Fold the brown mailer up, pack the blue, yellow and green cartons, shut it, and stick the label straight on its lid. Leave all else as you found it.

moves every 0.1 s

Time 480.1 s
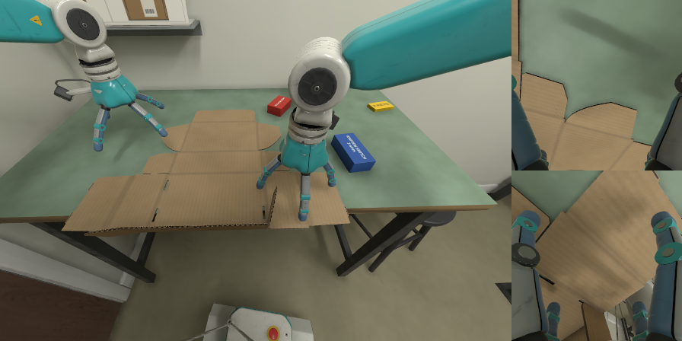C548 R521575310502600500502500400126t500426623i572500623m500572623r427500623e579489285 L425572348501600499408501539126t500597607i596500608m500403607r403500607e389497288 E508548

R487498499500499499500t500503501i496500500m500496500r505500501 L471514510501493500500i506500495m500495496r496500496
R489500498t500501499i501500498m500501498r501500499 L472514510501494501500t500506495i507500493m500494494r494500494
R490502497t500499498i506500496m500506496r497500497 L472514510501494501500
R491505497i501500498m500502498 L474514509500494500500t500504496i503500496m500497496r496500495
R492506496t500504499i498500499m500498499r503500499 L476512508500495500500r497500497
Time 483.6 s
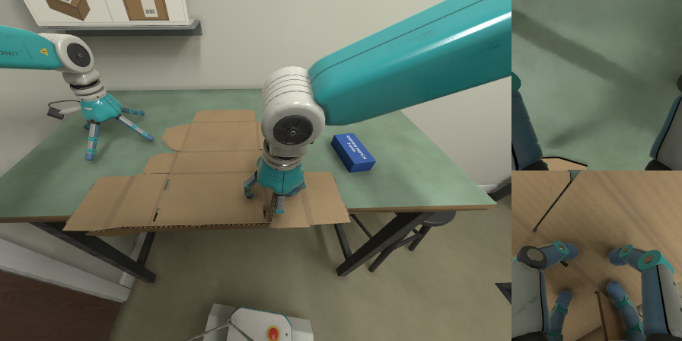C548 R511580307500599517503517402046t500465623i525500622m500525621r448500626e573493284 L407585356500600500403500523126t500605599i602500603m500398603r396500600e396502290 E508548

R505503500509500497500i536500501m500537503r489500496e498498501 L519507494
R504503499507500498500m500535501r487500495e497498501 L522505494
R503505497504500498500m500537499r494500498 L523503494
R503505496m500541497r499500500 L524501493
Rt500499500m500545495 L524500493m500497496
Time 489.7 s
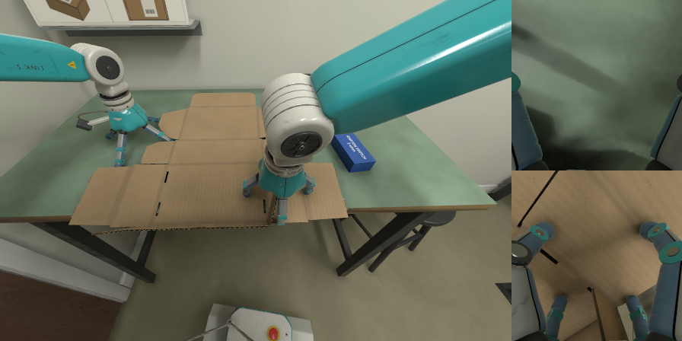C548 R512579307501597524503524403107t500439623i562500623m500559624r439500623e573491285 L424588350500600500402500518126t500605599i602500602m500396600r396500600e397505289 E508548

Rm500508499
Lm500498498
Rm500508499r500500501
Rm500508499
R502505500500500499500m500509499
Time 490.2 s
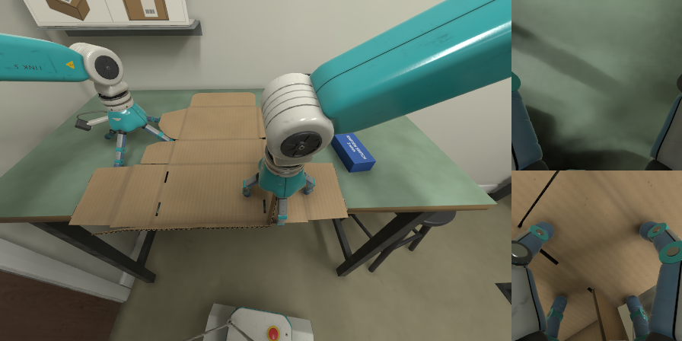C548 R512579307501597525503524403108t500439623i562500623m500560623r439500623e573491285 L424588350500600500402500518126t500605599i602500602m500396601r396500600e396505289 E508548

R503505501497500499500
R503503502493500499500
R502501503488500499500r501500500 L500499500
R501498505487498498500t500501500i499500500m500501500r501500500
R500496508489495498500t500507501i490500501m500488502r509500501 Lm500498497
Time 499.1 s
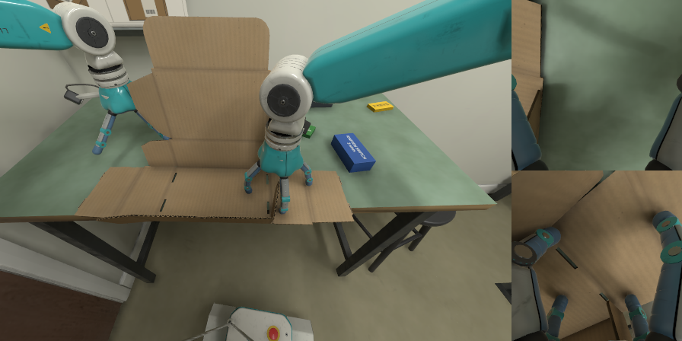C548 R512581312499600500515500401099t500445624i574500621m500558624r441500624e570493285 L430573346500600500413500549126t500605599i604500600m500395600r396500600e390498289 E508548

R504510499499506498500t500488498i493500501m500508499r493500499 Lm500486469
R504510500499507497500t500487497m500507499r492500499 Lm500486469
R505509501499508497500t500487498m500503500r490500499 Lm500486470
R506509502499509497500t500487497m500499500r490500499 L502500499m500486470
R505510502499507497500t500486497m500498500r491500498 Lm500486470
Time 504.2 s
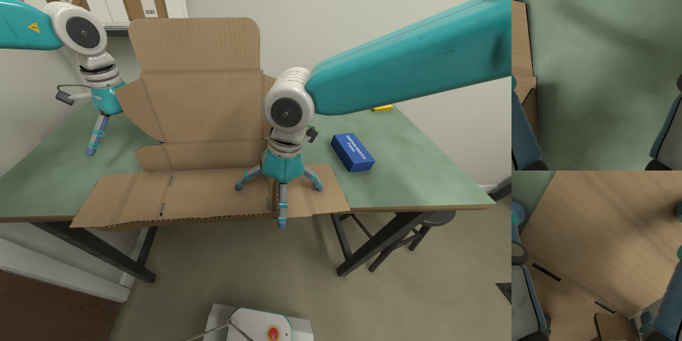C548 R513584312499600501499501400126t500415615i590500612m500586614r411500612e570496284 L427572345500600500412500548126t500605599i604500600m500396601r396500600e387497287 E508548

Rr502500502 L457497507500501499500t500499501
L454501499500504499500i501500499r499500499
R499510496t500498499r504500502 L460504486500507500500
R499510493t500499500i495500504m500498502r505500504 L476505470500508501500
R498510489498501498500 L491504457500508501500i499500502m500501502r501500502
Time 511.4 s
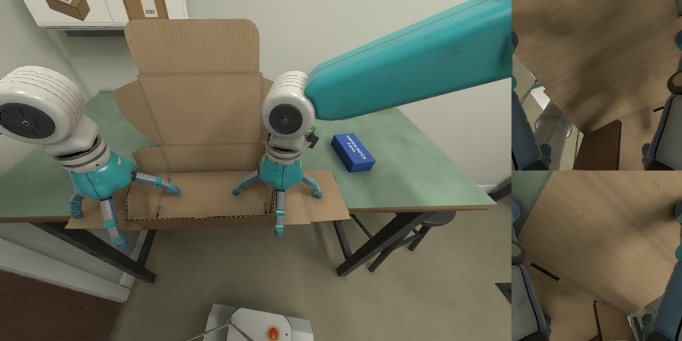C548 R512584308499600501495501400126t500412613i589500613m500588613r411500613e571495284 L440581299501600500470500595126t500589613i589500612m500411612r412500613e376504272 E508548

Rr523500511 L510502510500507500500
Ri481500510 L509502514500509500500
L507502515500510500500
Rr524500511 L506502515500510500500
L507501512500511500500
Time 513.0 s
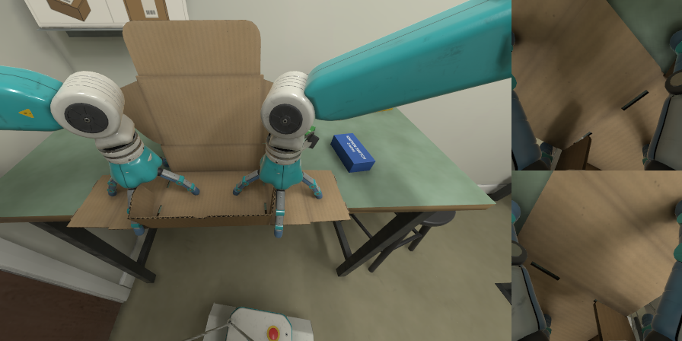C548 R512584309499600501495501400126t500412614i589500613m500588613r412500613e571495284 L447586308501600502498498600126t500586615i591500611m500413614r411500612e385507279 E508548

Lt500501500i497500503r505500504
R501506494t500498498i478500510 Lt500502498i497500502m500499499r502500501
R501501495
R501494497r523500511
R504488500t500501501i490500505m500498502r513500507 Lt500502499
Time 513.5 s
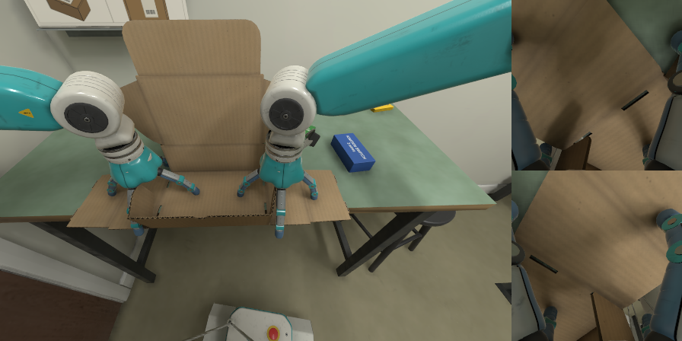C548 R513582307500600500495500400126t500411613i573500621m500588613r425500620e571494284 L447586308501600501498499600126t500586614i591500611m500412613r411500612e385507279 E508548

R517487504500502499500t500506504i499500501m500492505r503500502 Lt500500501i494500504m500502502r504500503
R530488507500504500500t500508506i501500500m500488507r499500500 Lt500499501i492500505m500504503r506500504
R538490507500505500500t500506504i503500499m500491505r496500498 Li493500504m500504502r505500503
R542491507500506501500i505500498m500497502r495500498 Lt500499501i495500504m500502501r507500505
R544493510499510505500i507500498m500502500r493500497e543490492 Li496500503m500500499r506500504
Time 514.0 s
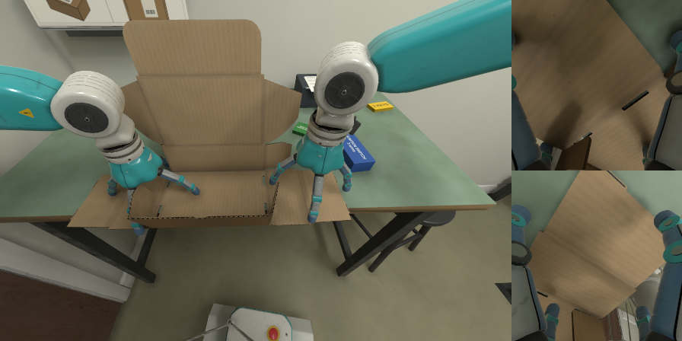C548 R529577310500600500488500401126t500419618i575500621m500578619r425500621e587489284 L447586308501600501498499600126t500586614i590500611m500414615r411500612e385507279 E508548

R543495514498515510500t500503502i504500499m500500501r496500499e544494488 Lr505500504
R536497522498517511500 Lt500500501i496500503m500499500
R526498530498517510500t500504503i497500502m500496502r502500501 Lt500501500m500499500
R510499535498514506500t500504502i494500503m500494503r505500502 Lt500502498i497500502r502500501
R496500536498510502500t500501501i498500501m500498501r502500501
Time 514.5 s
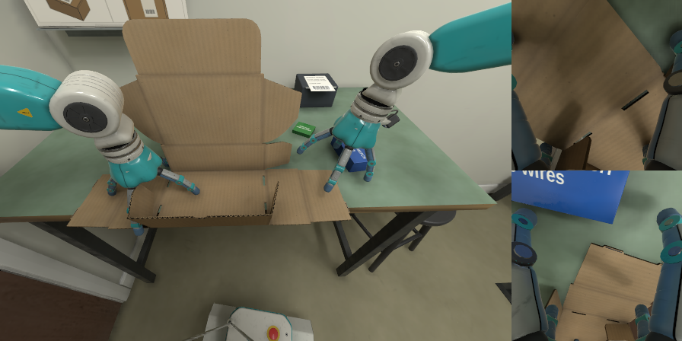C548 R544575325483598499459492409126t500424621i576500621m500576621r423500620e600489280 L447585308501600502498498600126t500586615i591500611m500413614r411500612e384506279 E508548

R486501528499506500500t500503501i495500502m500494502r505500502
R483502517t500499500i501500500m500501500r499500501
R489501508500501500500r499500500
R496500502i502500499m500503499 Lr501500501
hold
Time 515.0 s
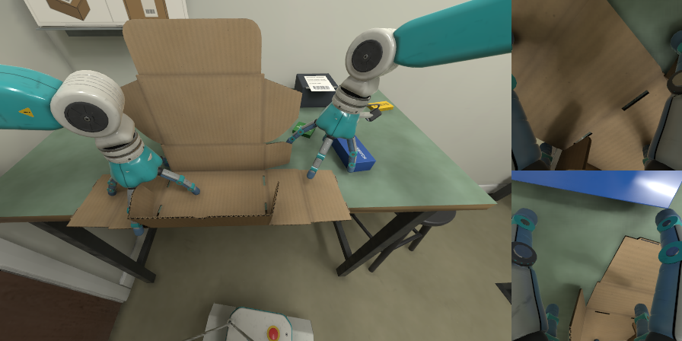C548 R539575332483598499455491411126t500423621i576500621m500577621r423500621e590492282 L448585308501600501498499600126t500586614i591500611m500412614r411500612e385507279 E508548

Lr502500502
Li496500503
Lm500501500
R500500501 Lr503500502
Li495500503
R500500501 Lt500501500i494500504m500501501r504500503
Lm500502501r504500503
hold
Lt500498501m500501501r507500505
R497501498500499500500 Lt500499501i495500503
R491502494501498500500 Li496500503r506500504
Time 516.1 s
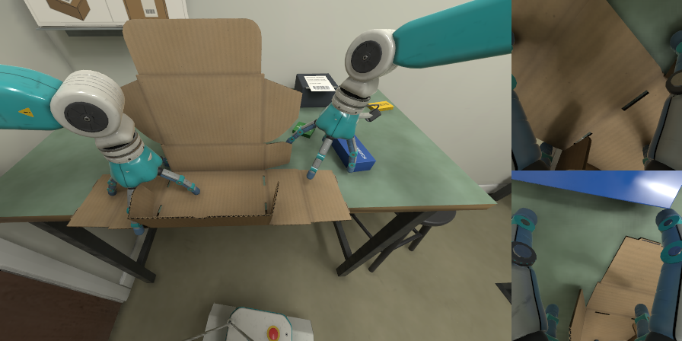C548 R538576331483598499456491411126t500423621i577500621m500577621r423500621e590492282 L447585308501600501498499600126t500586615i591500611m500413614r411500612e385506279 E508548

R491502488501494498500 Lm500501500
R499499483501490496500 Lm500500499
R505495479502488493500e509486502 Lr505500504
R503491475502487490500
R495491474501487489500 Lt500502498i497500502m500499500r501500501
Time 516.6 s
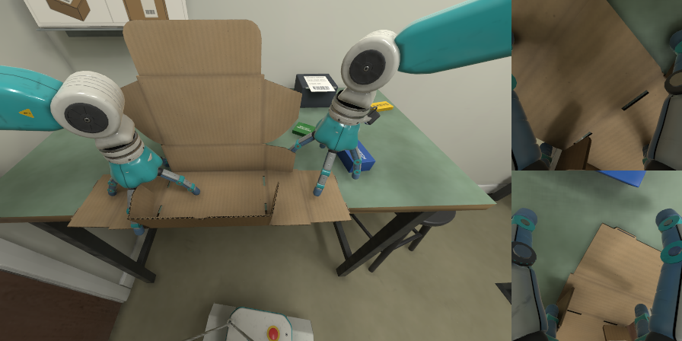C548 R537575323491600500469497405126t500423621i577500621m500577621r423500621e592487283 L447586308501600502498498600126t500586615i591500611m500413613r411500612e385507279 E508548

R484495477500488493500r501500500
R476500482499490497500
R472504489
R472505495500499499500 Lt500501500i494500504m500503502r505500503
R474505499500503500500 Lt500499501i493500505m500504503r506500504
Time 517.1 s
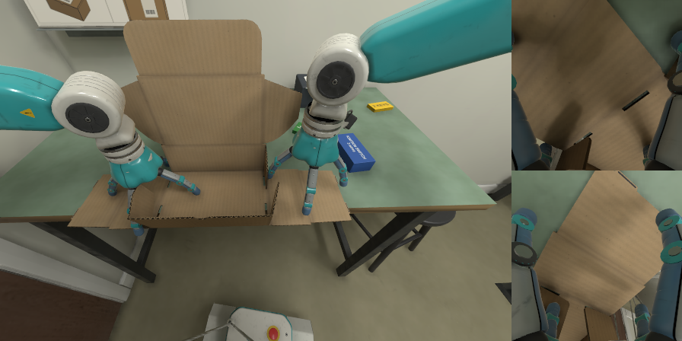C548 R525575313500600500485500401126t500423621i577500621m500577621r425500621e583488285 L448586308501600501498499600126t500586614i591500611m500413614r410500612e385507279 E508548

R478505503500505500500r497500499
R482505506500505500500 Lt500497502r508500506
R486503507500504500500r496500499 Lt500498501i494500504m500502500
R491501505 Lt500499501i495500504m500501500r507500505
R500499501500500500500 Li495500503r506500504
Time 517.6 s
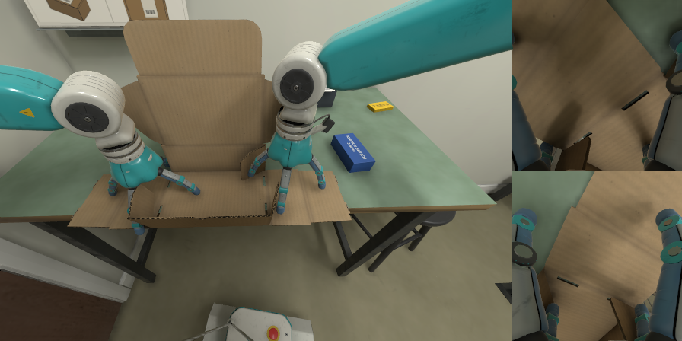C548 R517578315500600499478500403126t500423621i577500621m500577621r424500621e573491285 L448586308501600501498499600126t500585615i591500611m500414615r411500613e385507279 E508548

R512496496500497500500 Lm500499500
R523493495500495500500r498500499e524489501 Li495500503
R531490498500495500500e528486501 Li496500503
R532490498500496500500t500499499i501500499m500501499r498500498 Lt500502498i497500502r502500501
R529493495500499500500r499500499 Lm500500499
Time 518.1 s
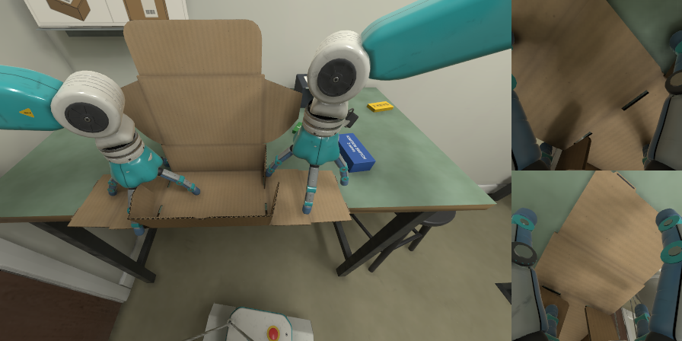C548 R527574313500600500484500401126t500423621i577500621m500577621r422500621e586486285 L448586308501600501498499600126t500585615i591500611m500413614r411500612e385507279 E508548

R525496490500503500500t500497498i504500498m500504498r498500498
R520500485499506500500 Lt500502499
R516503481499508500500t500495497i506500497m500505497r496500497 Lt500500501i494500504m500502501r505500503
R515504480500509500500 Lt500499501i492500505m500505503r507500504
R515504480500508500500t500495496i505500496m500505496r495500496 Lm500504503
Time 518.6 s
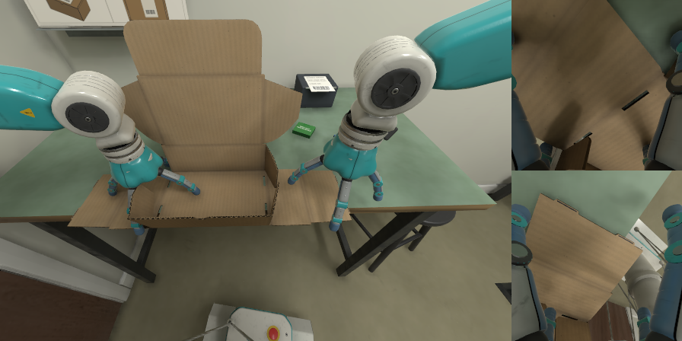C548 R540574304500600500474500404126t500418618i582500618m500582618r418500618e598485282 L448586308501600501498499600126t500586615i591500611m500414614r411500612e385507279 E508548

R515504480500508500500 Lt500497502i493500505m500503502r509500506
R514504480500508500500t500495496i505500496m500506496r495500496 Lt500498501i494500504m500501501r507500505
R513503480499508500500r496500497 Li495500504
R510504479499509500500t500495496i506500496m500506496r494500496 Lt500499501i495500503m500500501r506500504
R506504477500509500500t500496497 Lm500500501
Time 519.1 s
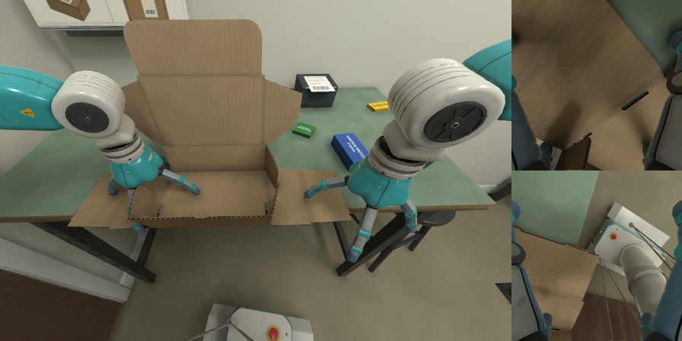C548 R547577293500600500459500409126t500412613i588500613m500588614r412500613e607486277 L448586308501600501498499600126t500586614i591500611m500413614r411500612e385507279 E508548

R503504475500508500500t500495496i506500496m500506496r494500496 Lt500500501i495500503m500501500
R503504475500508500500r495500497 Lt500502498i497500502m500500499r502500501
R502504476500508500500t500495496i506500496m500506496r493500496e506506494 Lt500500501i496500503r505500504
R502504476500508500500r494500496
R502504476500508500500t500494496i506500496m500505496r494500496 Lt500502499i497500503m500499500r502500502
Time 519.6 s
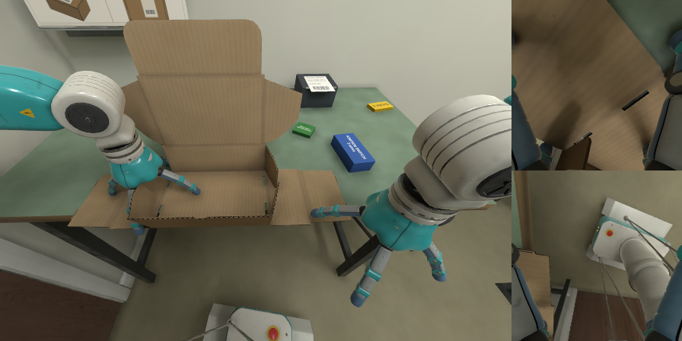C548 R549579279500600500445500417126t500405608i596500608m500596608r404500608e611490273 L448586308501600502498498600126t500586615i591500611m500413614r411500612e385507279 E508548

R502504476499508500500i504500497m500503497 Li497500502
R501505477499508499500t500495496i505500495m500505495r495500495 Lr502500501
R499509480500507499500t500496497
R497513483500505500500t500496496i504500496m500505495r495500495
R496516487500503500500t500496496
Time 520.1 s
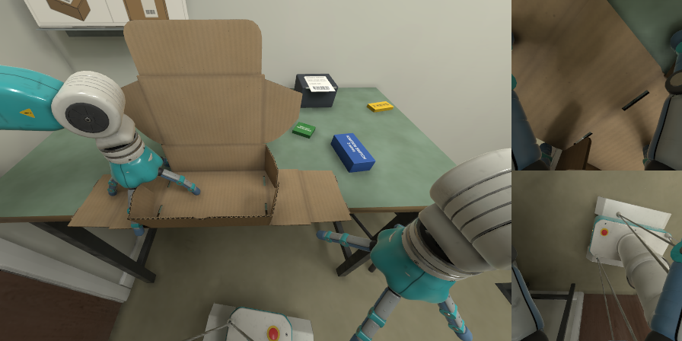C548 R549584267501600500434500425126t500398603i601500604m500602602r399500604e613497268 L448586308501600501498499600126t500586615i591500611m500412614r411500612e385507279 E508548

R495518491500503500500t500497496i505500494m500503496r495500494
R494519496r497500496
R494518502500501500500
R493515509r498500498
R495510511
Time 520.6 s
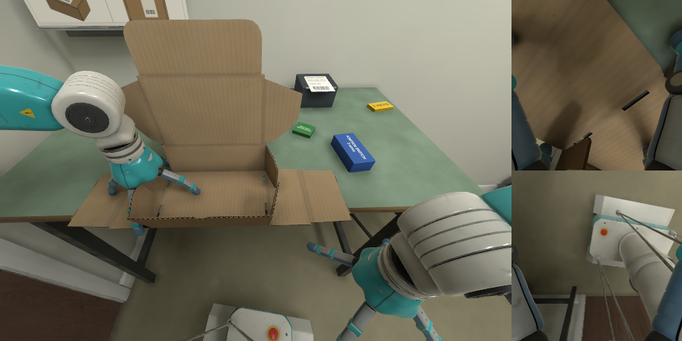C548 R546593265501600500432500427126t500396600i604500601m500603602r398500602e608505267 L448586308501600501498499600126t500586615i591500611m500412614r411500612e385507279 E508548

R497504507
hold
hold
hold
hold
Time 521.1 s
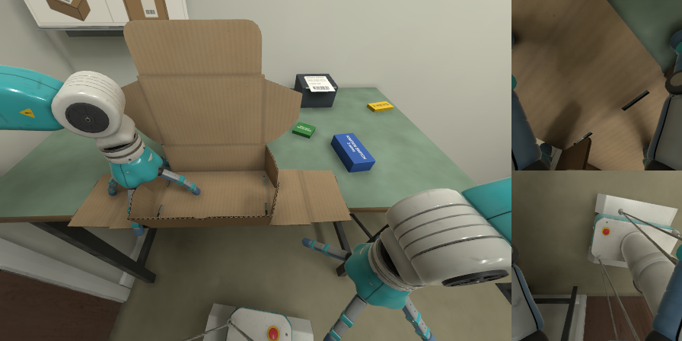C548 R545595268501600500432500427126t500396601i604500601m500603602r396500600e607506267 L448586308501600501498499600126t500586615i591500611m500412614r411500612e385507279 E508548

R500500506
R499500513
R497498519
R497496522500501500500
R498489519
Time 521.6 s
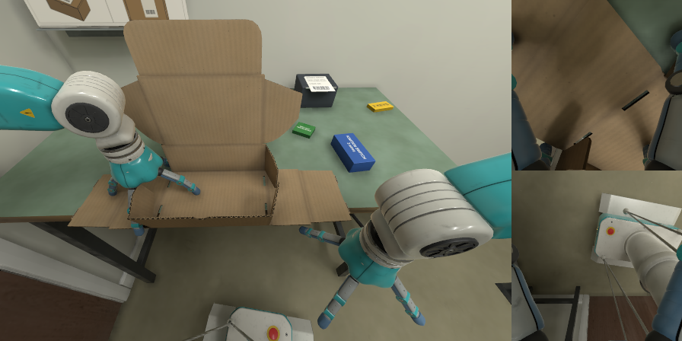C548 R544595275501600500431500427126t500396601i604500600m500603602r396500600e605504269 L448586308501600501498499600126t500586615i591500611m500412614r411500612e385507279 E508548

R498482514
R497477512
R496474512t500499499i500500501m500502498r499500499
R492474514t500501501i497500504m500499502r502500502
R489476514t500503504i493500507m500495506r505500506
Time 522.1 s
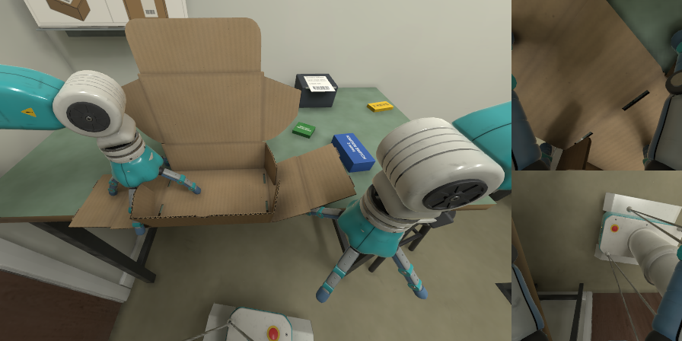C548 R542583281501600500431500427126t500396600i603500602m500603602r399500603e605496274 L448586309501600501498499600126t500587614i591500611m500412614r410500612e385507279 E508548

R485478513t500507508i488500511m500488511r512500510
R482481513t500508508i486500512m500486512r514500511
R480484513t500513511i478500514m500478515r522500514
R479486512t500512509i481500510m500480512r519500510
R482490509t500511508i482500508m500480511r518500508
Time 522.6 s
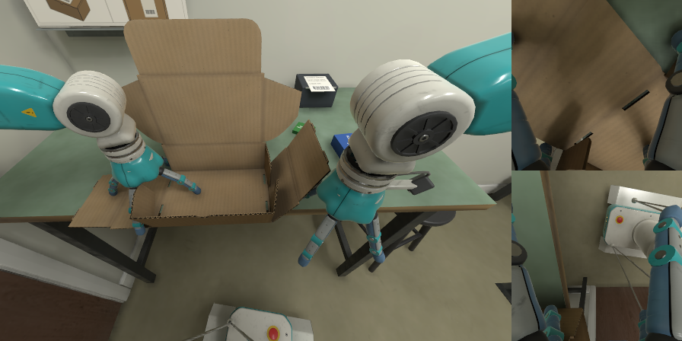C548 R534575287500600500431500428126t500408612i581500620m500585617r420500621e598492279 L448586309501600501498499600126t500587614i591500611m500412614r410500612e385507279 E508548

R487494506t500498497i514500489m500509492r484500487
R493497504t500489490i528500481m500522484r469500477
Rr464500470
Rr472500472
Ri506500494r481500477
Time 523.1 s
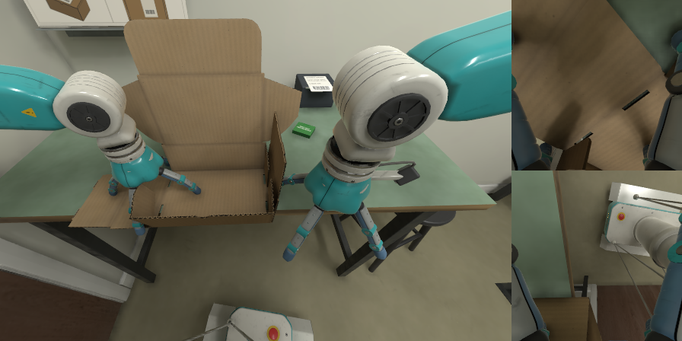C548 R529573290501600500431500428126t500403606i596500608m500594609r399500604e595492280 L448586309501600501498499600126t500587614i591500611m500412614r410500612e385507279 E508548

Rm500504497r489500484
Rr493500488
R499497501t500502501i499500500m500502499r499500498
R498493502r503500503
R498489503501499500500t500504503i497500502m500496503r510500509
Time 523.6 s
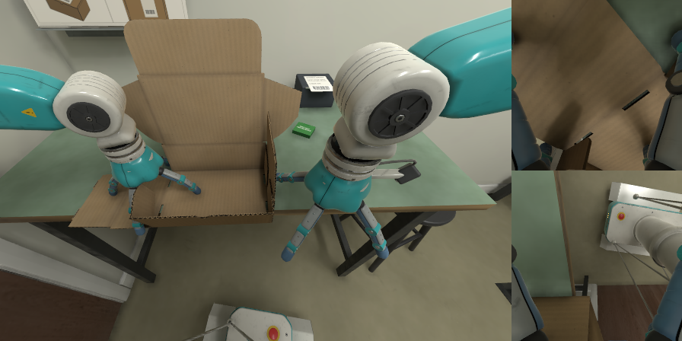C548 R529571290500600500431500428126t500403606i595500609m500598607r398500602e595491280 L448586309501600501498499600126t500587614i591500611m500412614r410500612e385507279 E508548

R498485505t500504503i495500504m500494505r503500503
R498483506501499500500t500509507i485500510m500485511r507500507
R497481506502499500500t500517510i472500515m500474515r516500511
R496479505504499500500t500517510i471500513m500472514r518500512
R494478503507499501500t500498499i506500495m500504496r499500497
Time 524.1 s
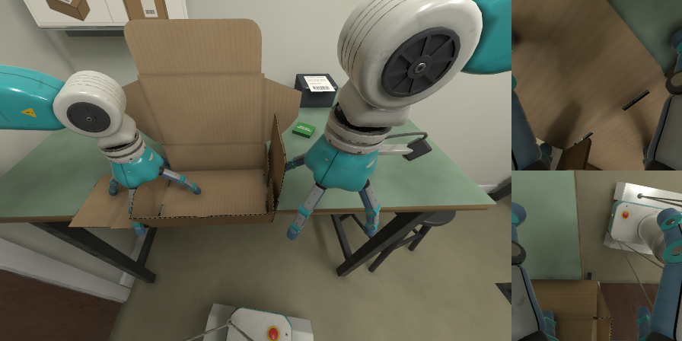C548 R528562293501600504432503427126t500419617i572500622m500575622r418500619e595486282 L448586309501600501498499600126t500587614i591500611m500412614r410500612e385507279 E508548

R491481503511499501500t500494498i514500493m500511493r489500491
R486490502514499500500t500493497r493500494e488494506
R482498502513500500500t500499500i505500497m500504497r499500498
R482503502511500501500t500501501r502500501
R484505501509500501500t500506504i498500501r501500500
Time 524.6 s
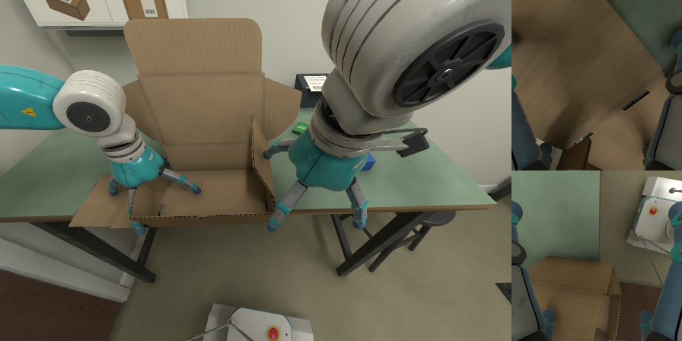C548 R520558294499597526432518429126t500414615i585500616m500585615r418500617e589484285 L448586309501600501498499600126t500587614i591500611m500412614r410500612e385507279 E508548

R487506501507500500500t500510505i493500504m500494503r504500502
R488506501506499500500t500516508i483500508m500485507r513500506
R489505501505499500500t500523508i469500510m500471510r527500508
R491504501503500500500t500522507i469500508m500470509r529500508
R494504501501500499500t500494498i505500499m500504500r497500500
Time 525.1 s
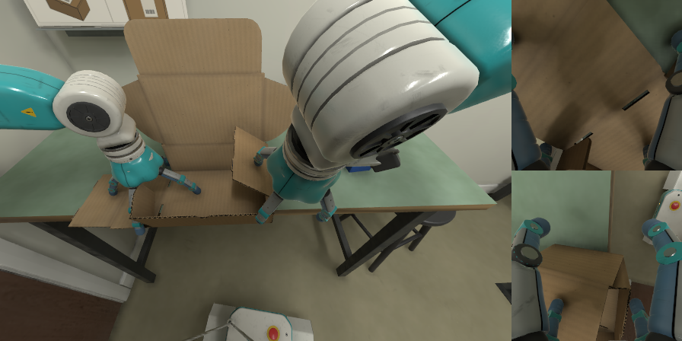C548 R514560295499593537431525432111t500438625i559500625m500562624r437500624e583488285 L448586309501600501498499600126t500587614i591500611m500412614r410500612e385507279 E508548

R496503502500499499500t500489498i514500498m500512499r489500499
R496503502m500516497r483500496
R495502502t500499500i504500499m500502499r494500498
R495502502t500503501i492500501m500491502r507500501
R495502503t500510503i481500504m500480504r519500504
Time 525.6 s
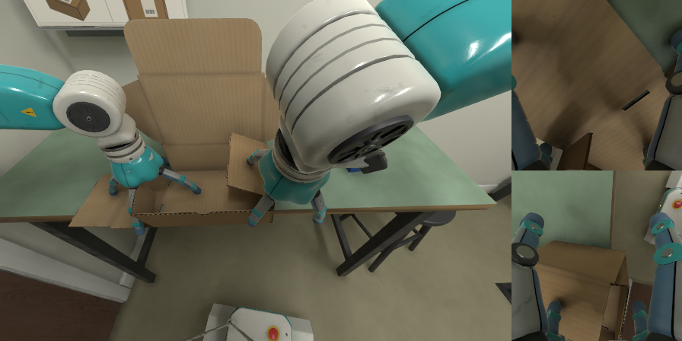C548 R512561296499593537431526432126t500429624i570500624m500571624r428500623e581489285 L448586309501600501498499600126t500587614i591500611m500412614r410500612e385507279 E508548

R495502502t500520504i467500503m500467504r534500504
R496502501500500499500t500520504i470500502m500470502r534500503
R497502502t500525502i463500496m500462497r542500498
R497502503t500511501i483500498m500480498r523500498
R497502503499500499500t500484495i526500496m500525495r478500495
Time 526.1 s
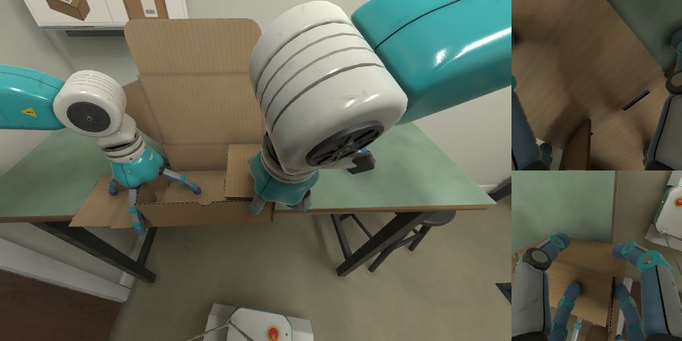C548 R509562297498593537432526432067t500457628i527500625m500537627r466500627e578490285 L448586309501600501498499600126t500587614i591500611m500412614r410500612e385507279 E508548

R498502505499500499500t500491495i525500498m500521494r476500495
R498502505498500500500t500487495i528500497m500529492r465500493
R497502503t500505498i504500498m500503497r487500495
R497501503498501499500t500498499i505500499m500501500r488500495
R496501502t500502500i499500500m500493502r497500498
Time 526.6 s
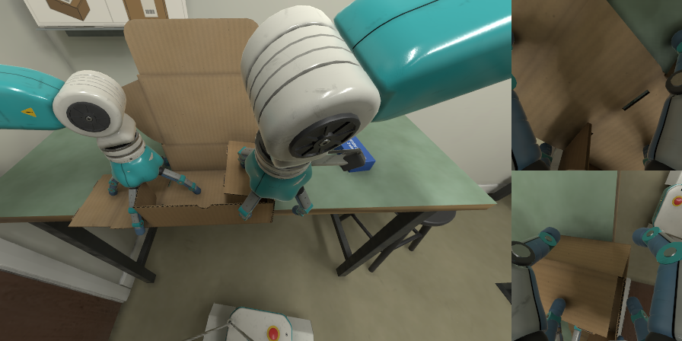C548 R508563298499594535432525431099t500446624i554500623m500559622r437500620e576490285 L448586309501600501498499600126t500587614i591500611m500412614r410500612e385507279 E508548

R496501503499500500500r500500499
R497501502498499500500t500503500i498500500m500495501r509500503
R498501502t500508500i491500500m500489501r518500504
R498501502t500515499i480500499m500479500r528500503
Rt500520498i472500496m500470497r535500499
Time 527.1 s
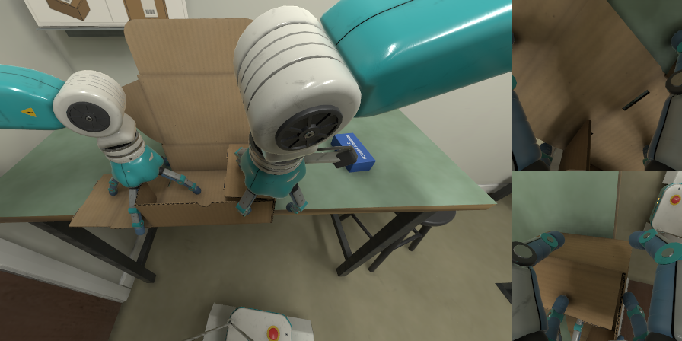C548 R506564299499594533432523430084t500452623i547500623m500550623r447500622e575490285 L448586309501600501498499600126t500587614i591500611m500412614r410500612e385507279 E508548

Rt500495500i506500500m500503500r500500501
Rm500507499r490500501
Rm500511499r482500501
Rm500508499r486500500
Rm500503499r491500499
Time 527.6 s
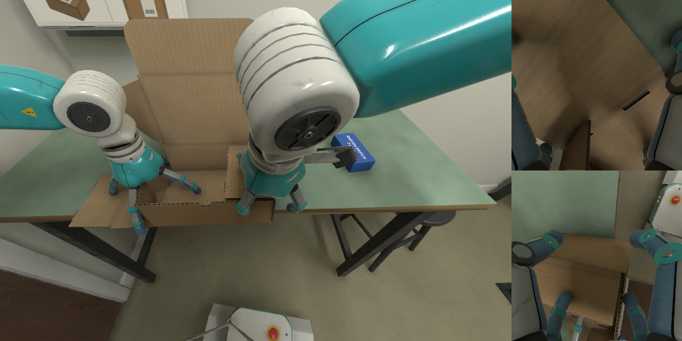C548 R506564299499594533432523430092t500448624i551500624m500554623r446500623e575490285 L448586309501600501498499600126t500587614i591500611m500412614r410500612e385507279 E508548

Rm500499500
hold
Rr501500500
Rm500498501
Rt500501500i499500500r505500501
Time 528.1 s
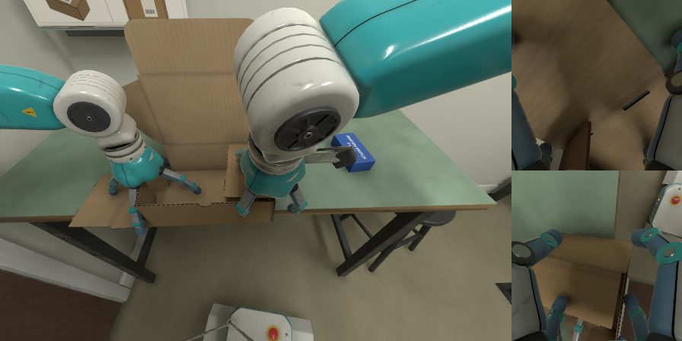C548 R506564299499594533432523431093t500448624i552500623m500554623r441500623e575490285 L448586309501600501498499600126t500587614i591500611m500412614r410500612e385507279 E508548

R499500500498500500500r506500501
R499501500497500500500t500503500i497500500m500499500r507500501
R499502500497500499500
R499503500496500499500i496500500r511500500
R499503499495500500500i496500500r505500500
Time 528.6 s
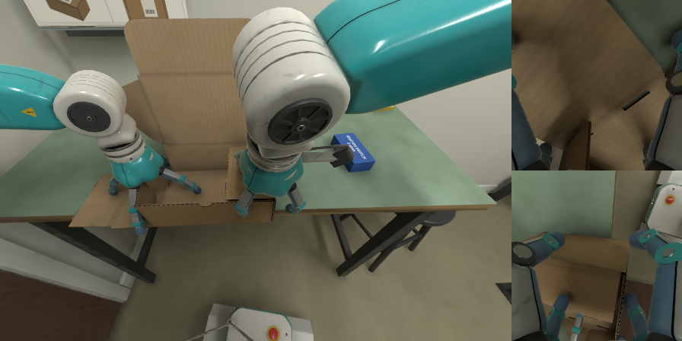C548 R506565299499596528432520429089t500450623i550500623m500553623r445500623e575491285 L448586309501600501498499600126t500587614i591500611m500412614r410500612e385507279 E508548

R499503499495500500500i496500500r499500500
R499503499496501499500t500496500i496500500m500501500
R498503499496500499500t500501499i495500499m500494500r507500500
R499504500494500500500t500506500i490500499m500487500r516500500
R499506500492500500500t500509500i489500499m500485500r518500500
